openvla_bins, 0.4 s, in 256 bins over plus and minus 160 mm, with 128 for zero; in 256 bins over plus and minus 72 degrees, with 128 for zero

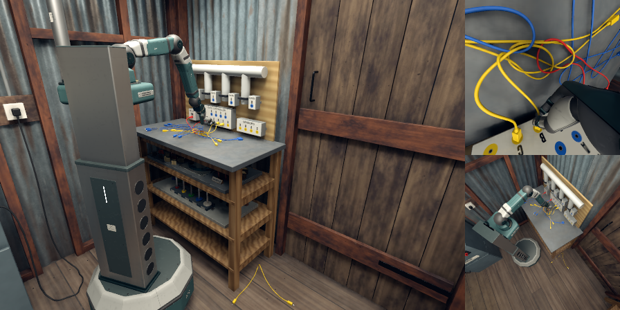R -129 -217 1746, 83 27 49, -56 45 70, 0, tips 15 38 125, 16 53 126, 7 44 71. Base. Camera 1325, 1 -93 -35

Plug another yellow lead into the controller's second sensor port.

132 125 132 128 128 128 0 127 126 129 127 130 129 128 128 125 128 128 128
